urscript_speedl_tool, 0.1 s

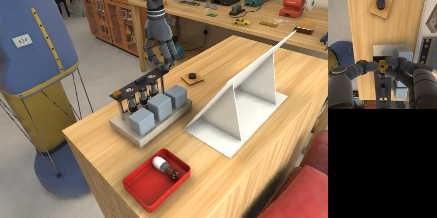R -43 426 777, 0 100 0, 67 0 -74, 15, tips 0 -22 158, 15 15 160, -15 16 160. Camera 593, -5 63 77, 100 7 0

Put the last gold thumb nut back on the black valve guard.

speedl(in_tool([-0.008, 0.004, 0.024, 0.00, 0.00, 0.00]), a=5)
rq_move(255)
set_thumb([0.000, 0.000, 0.000])
set_index([0.000, 0.000, 0.000])
set_middle([0.000, 0.000, 0.000])
